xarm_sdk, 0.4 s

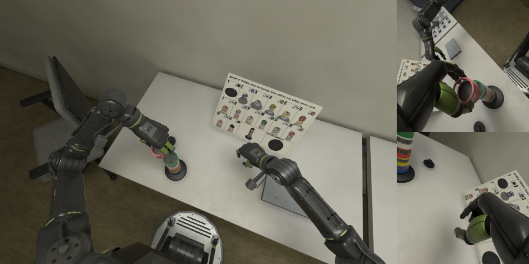R 490 -102 164, 4 7 -100, 63 77 8, 11, tips 15 29 124, 15 66 126, 6 43 74, -10 40 66, -21 39 60. L 381 201 284, 0 1 -100, 7 100 0, 50, tips 15 -15 124, 24 -80 125, 6 -80 125, -10 -43 56, -22 -42 51. Base. Camera 224 -10 877, 41 15 -90, 35 -94 0
right.set_servo_cartesian([489.6, -102.2, 163.7, 175.3, -0.7, 140.8])
right.set_gripper_position(95)
right.move_thumb(14.9, 28.7, 124.2)
right.move_index(15.0, 65.6, 125.5)
right.move_middle(6.4, 43.3, 73.9)
right.move_ring(-9.8, 40.0, 65.9)
right.move_little(-21.0, 38.7, 59.7)
left.set_servo_cartesian([381.1, 200.6, 283.6, 179.7, -0.1, 176.0])
left.set_gripper_position(439)
left.move_thumb(15.3, -15.3, 124.3)
left.move_index(24.4, -80.0, 125.2)
left.move_middle(5.6, -79.9, 125.0)
left.move_ring(-9.8, -42.6, 55.8)
left.move_little(-22.0, -41.9, 50.9)
base.move(0.0, 0.0, 0.0)

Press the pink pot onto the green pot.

right.set_servo_cartesian([493.5, -196.3, 131.9, 177.1, -0.3, 123.3])
right.set_gripper_position(93)
right.move_thumb(15.0, 28.6, 124.2)
right.move_index(14.8, 65.3, 125.4)
right.move_middle(6.3, 43.0, 73.7)
right.move_ring(-9.8, 40.1, 65.4)
right.move_little(-21.2, 39.2, 59.3)
left.set_servo_cartesian([383.5, 172.0, 285.6, 180.0, 0.2, 173.7])
left.set_gripper_position(309)
left.move_thumb(18.3, -47.8, 115.9)
left.move_index(22.3, -61.8, 122.1)
left.move_middle(5.8, -62.7, 120.3)
left.move_ring(-9.9, -42.8, 55.5)
left.move_little(-21.3, -41.1, 51.5)
